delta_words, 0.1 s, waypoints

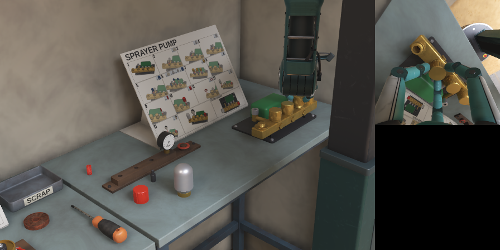R 335 616 1470, 0 100 0, -41 0 -91, 36, tips 0 -27 152, 23 13 153, -23 13 153. Base. Camera 707, -1 44 90, 100 3 0

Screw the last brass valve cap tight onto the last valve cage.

R left 1 down 1 cw 27 close 19t500512495i485491492m514492492 B500500500
